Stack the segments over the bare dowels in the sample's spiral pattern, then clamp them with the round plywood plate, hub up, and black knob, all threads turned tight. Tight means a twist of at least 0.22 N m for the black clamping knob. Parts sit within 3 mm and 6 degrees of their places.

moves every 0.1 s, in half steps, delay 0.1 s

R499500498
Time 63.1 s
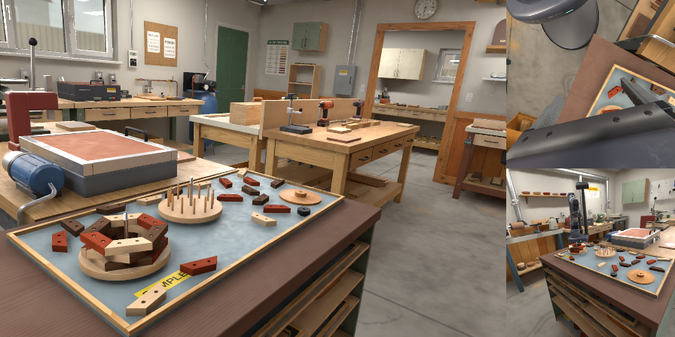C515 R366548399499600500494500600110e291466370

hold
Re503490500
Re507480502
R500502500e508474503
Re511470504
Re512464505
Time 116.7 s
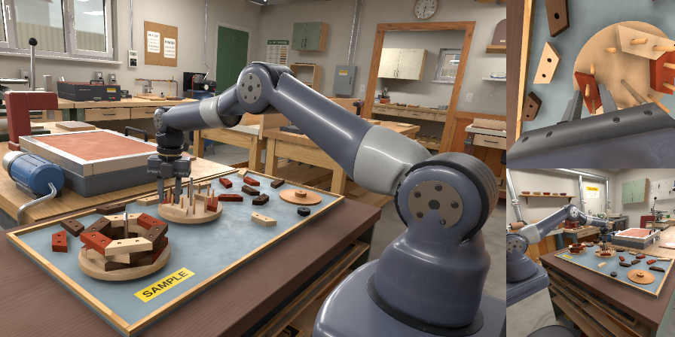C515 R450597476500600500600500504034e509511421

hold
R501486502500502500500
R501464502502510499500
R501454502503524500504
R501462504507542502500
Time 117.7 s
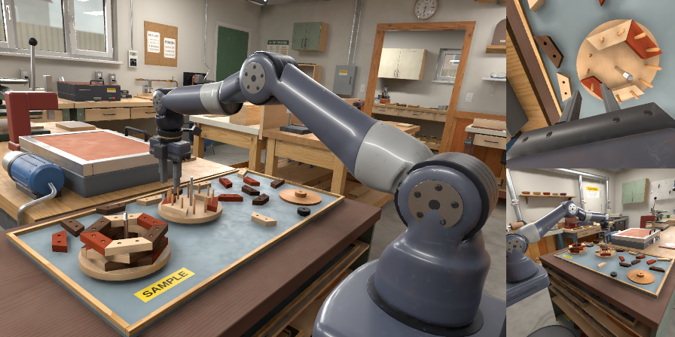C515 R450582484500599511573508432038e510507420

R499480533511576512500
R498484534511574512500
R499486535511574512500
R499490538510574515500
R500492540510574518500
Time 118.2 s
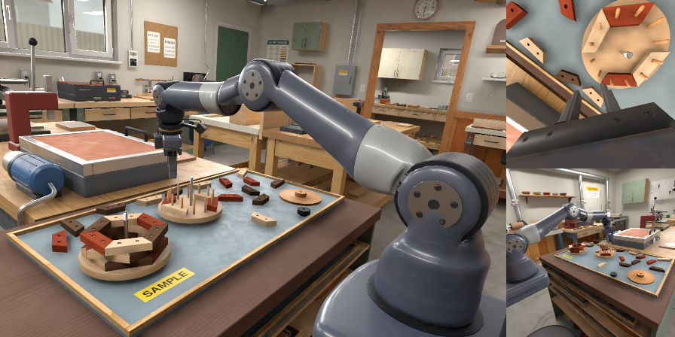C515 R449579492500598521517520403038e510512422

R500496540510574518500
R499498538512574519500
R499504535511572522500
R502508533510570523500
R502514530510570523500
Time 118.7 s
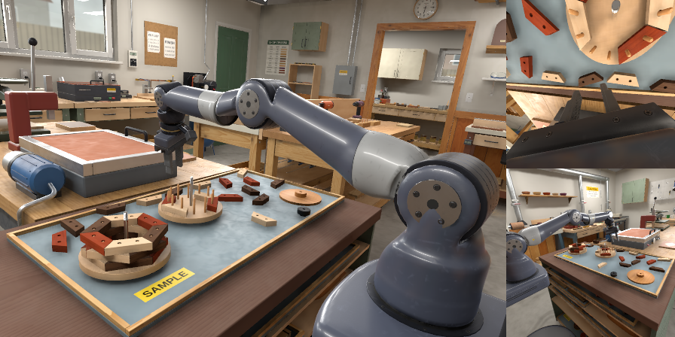C515 R449580503500595530447526419038e509521425

R503518527511570525500
R503522524511572528500
R501526523510570529500
R499530520510568529500
R496532517511568530500
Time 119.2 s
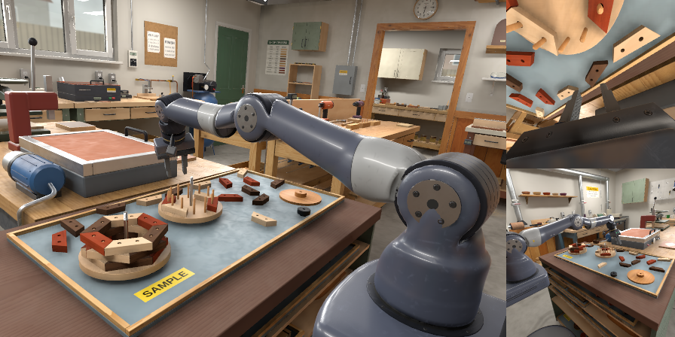C515 R449587510500592540404512473038e508528427

R498530513511566533500
R498530510509562532500
R500524506508552527500
R500524503506538522500
R502516499503524513500
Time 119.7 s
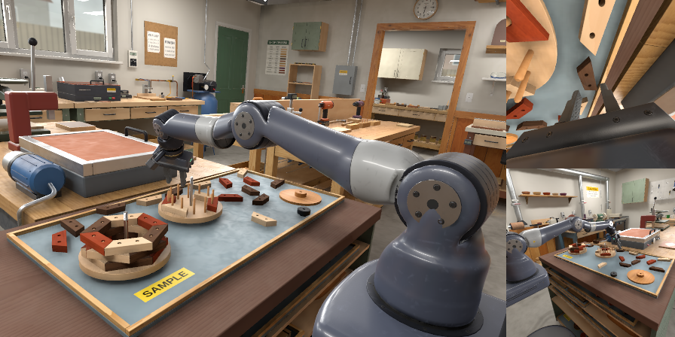C515 R448595513500588548404487525038e507530426

R503514497
R502508499501502502500
hold
hold
hold
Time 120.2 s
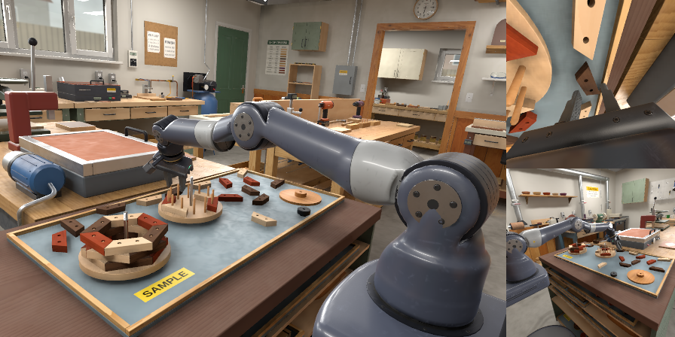C515 R448597513501587548406484529038e507530426

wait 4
R503506500496496501500
R501512502491494502500
R501512502
R503510500
R502506499
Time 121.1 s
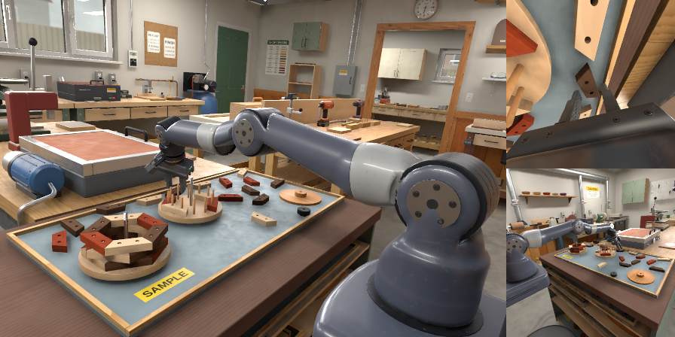C515 R448600513498589545405485527038e508535427

R503506497
hold
hold
hold
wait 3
R503498500498500501462
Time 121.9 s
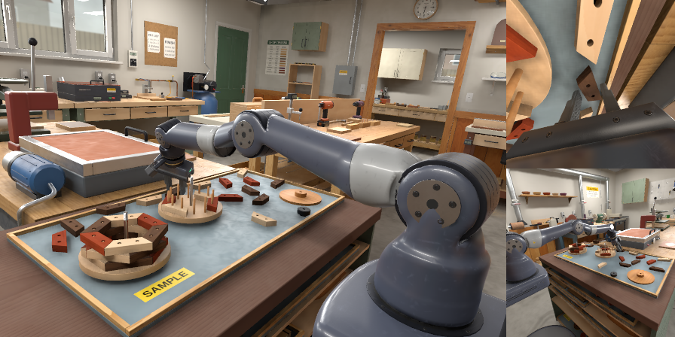C515 R448601513498589545405484527038e508535427

hold
hold
hold
hold
R502500499
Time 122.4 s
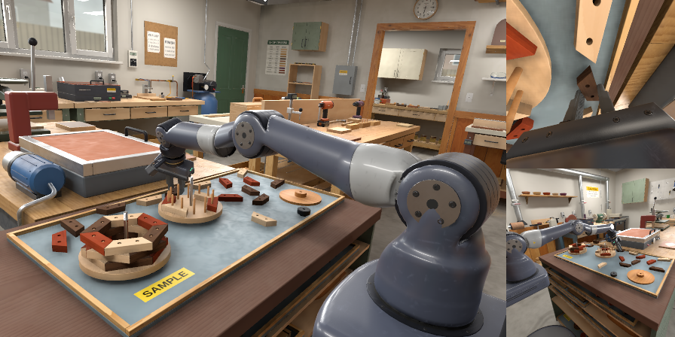C515 R448601513498590544405484527027e508535427

R502488499499496498500
R502466496497488497500
R505446493493476492500
R510442484489462488500
R514446474487448485500
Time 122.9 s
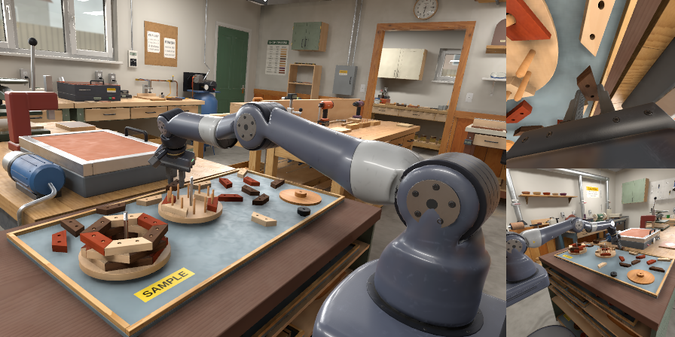C515 R449590511495592538400492505027e509528428

R521442463484438485500
R524444455484432485500
R527448449485430489500
R532454445485430492500
R533456444486430493500
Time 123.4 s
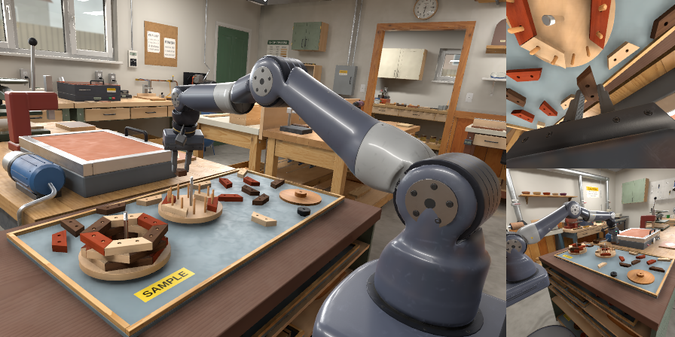C515 R455578499487597520413499450027e517504425

R533462441489428496500
R534466438490428501500
R537470436491428502500
R537474436491428505500
R538482434492428509500
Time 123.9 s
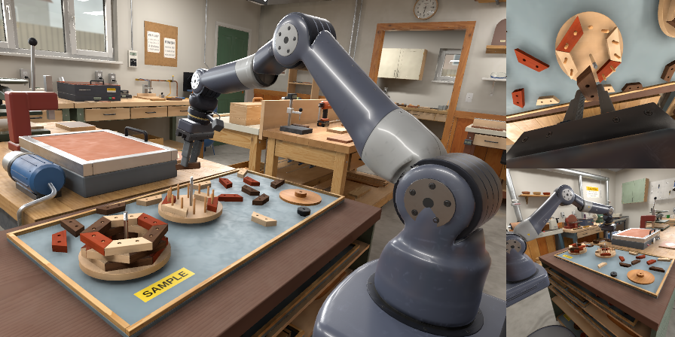C515 R464569480477597497471490405027e527486420

R540492433495428512500
R538506434496428514500
R535522440496428517500
R527538452496434520500
R516546467499442520500
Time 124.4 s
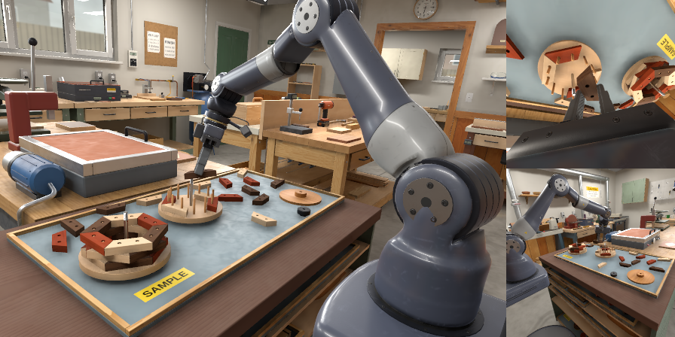C515 R472573466470593479530488405027e533480417

R508546482500456516500
R505538493499472511500
R503524497501486507500
R502510499
R502502499500498500500
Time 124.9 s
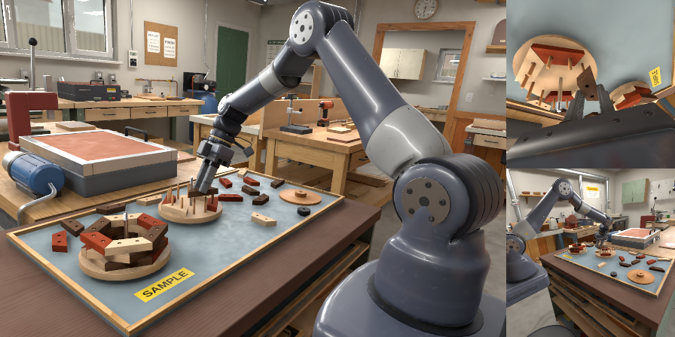C515 R473582464468590472553492415027e532484421

R502498499
hold
hold
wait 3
R500498497505500503500
R497500497511498506500
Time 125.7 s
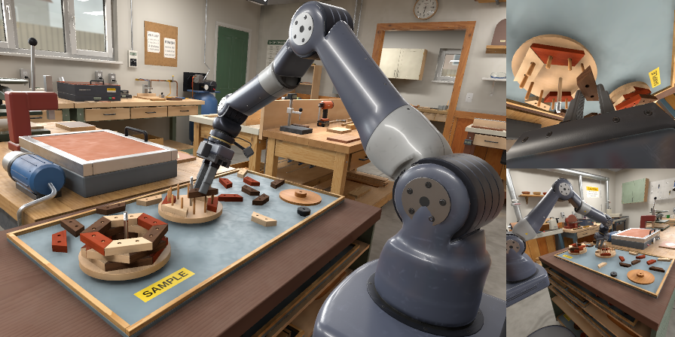C515 R473582464468590472553492416027e532483421

R497500497
R499504498503500503500
R503506500
R503508500
R502510499
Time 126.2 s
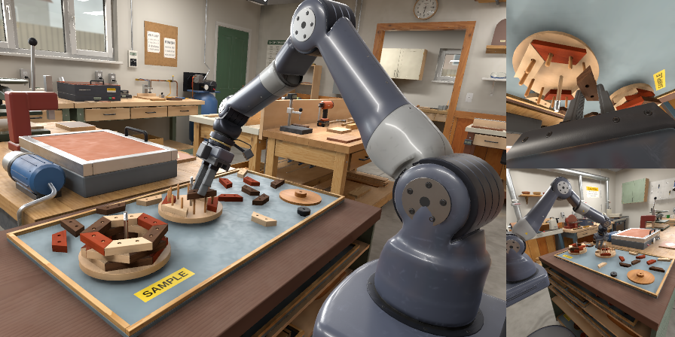C515 R472583463465590476554498416027e532483420

R502512499
hold
hold
hold
R503510497
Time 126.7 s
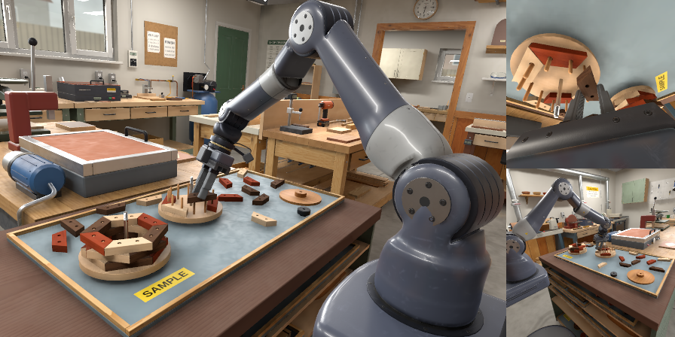C515 R472585463465590475554498416027e532484421

R503524497
R503530497
R502530496
R503526497
R505520496
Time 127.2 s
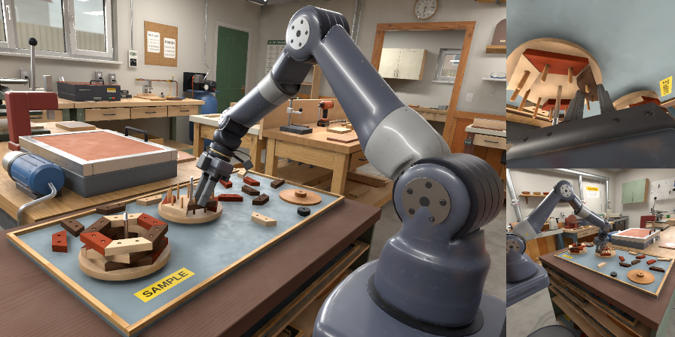C515 R472592463465590476554498416027e530487423

R505516496
R503512497
hold
hold
hold
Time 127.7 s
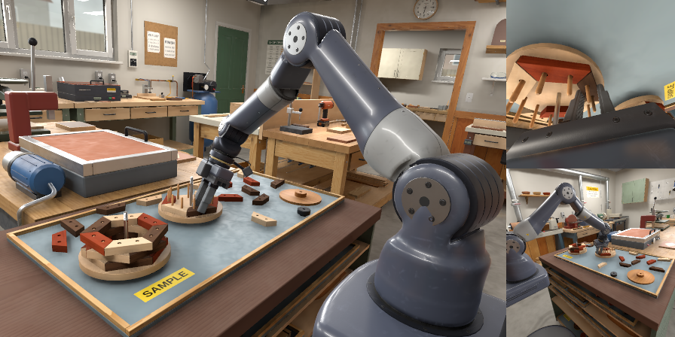C515 R472595463465590476554498416027e530488424

R503500497500500500510
R503500497500500500507
R503500497
hold
R503480500502498499516
R505448503505494496500
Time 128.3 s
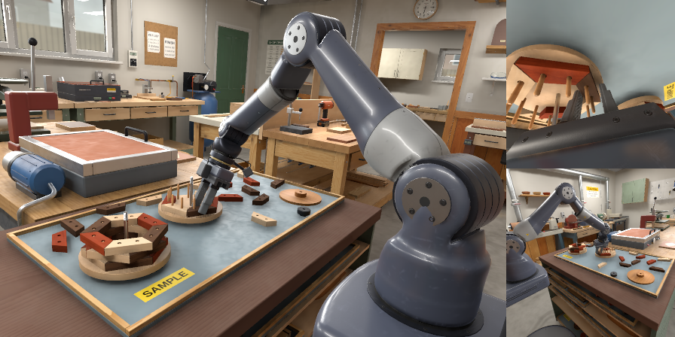C515 R472594463465591476554498416036e530487423

R521432521509490495500
R547444547515484492500
R567466567518480490500
R573490574516478488500
R575506576516478488500
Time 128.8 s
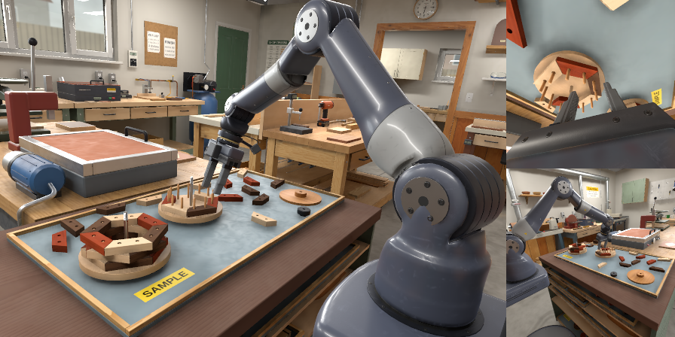C515 R483582474475595482565503424050e536483424

R576514574516478488500
R576518574515478487500
R575524576515476487500
R572530573515478487500
R572534570514478485500
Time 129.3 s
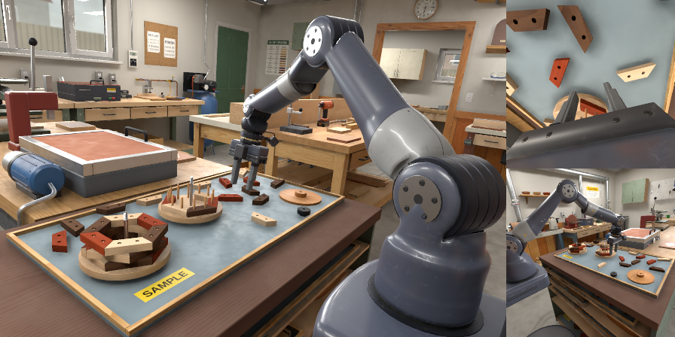C515 R504588495489599492580504440050e542491433

R563538562512478487500
R549544550511482488500
R532544530509488492500
R515536514
R504526502
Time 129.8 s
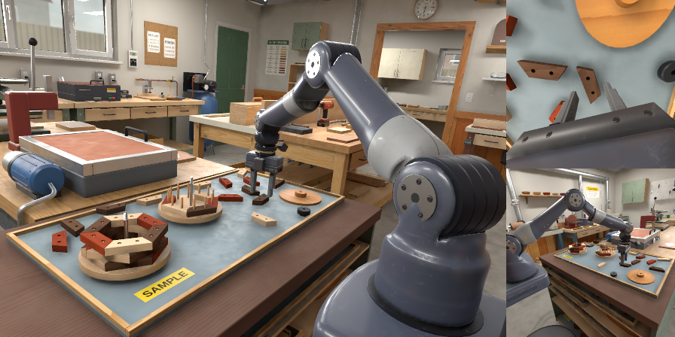C515 R517599508500600500589500454050e543500439

R500516497
R500508497
hold
R500498497
hold
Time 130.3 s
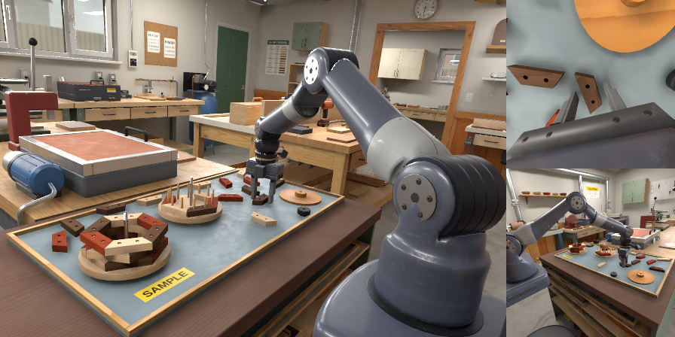C515 R517603508500600500589500454050e543501440

hold
hold
R502498499500500500460
R502498499500500500460
R502498499500500500460
R502498499500500500462
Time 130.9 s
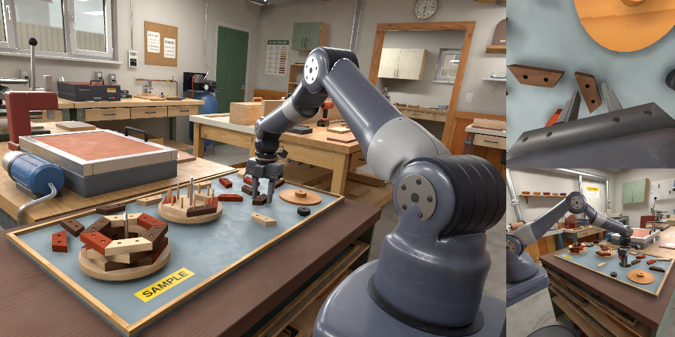C515 R517603508500600500589500454029e543501440

hold
hold
R497494497
R479472492500506500500
R456448483500514500500
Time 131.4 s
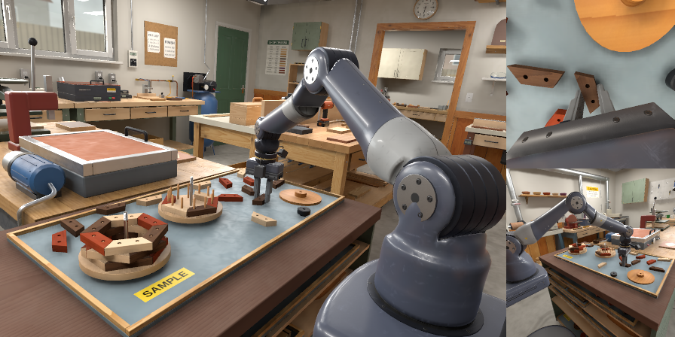C515 R517602508500600500588500453027e542500439

R432442474500520500500
R415448471500522500500
R407452467500524500500
R406456466500524500500
R403460466498524501500
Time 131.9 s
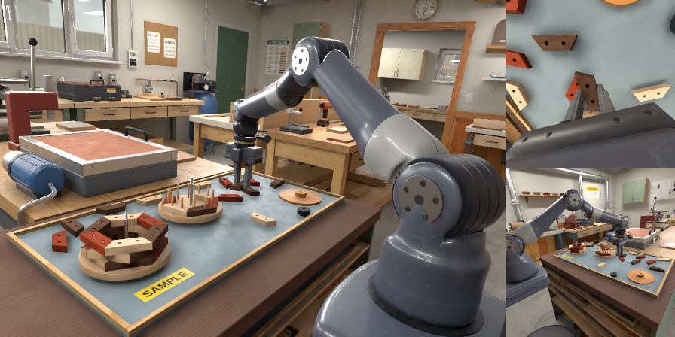C515 R495588501500600500577500437027e532497432

R401462467498524501500
R403468466501524502500
R400472465501524502500
R404486467498522501500
R415500471498520501500
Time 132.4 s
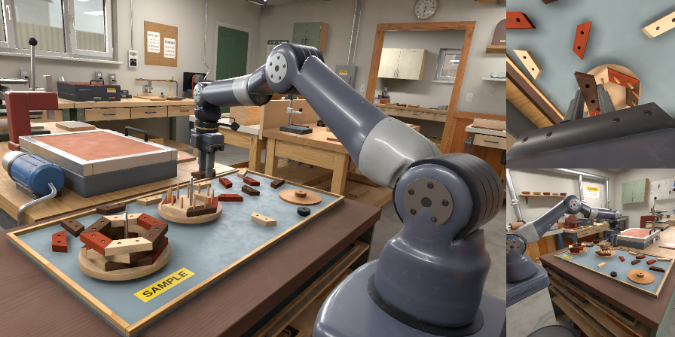C515 R465579492500600500559500419027e518507428

R447516480501514502500
R479526492501508502500
R496520498
hold
hold
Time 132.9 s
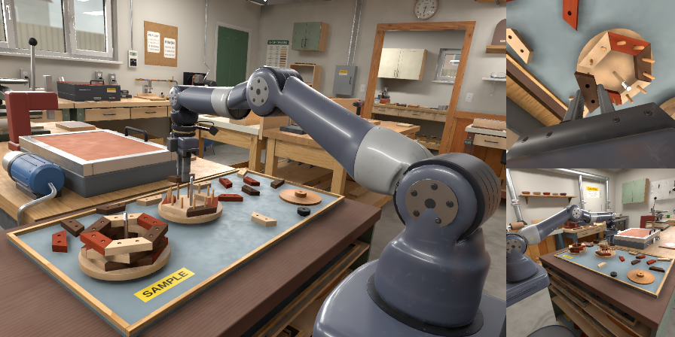C515 R457583489500600500553500415027e514514427

hold
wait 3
R506500500
R506502500
R504506502
R503510500
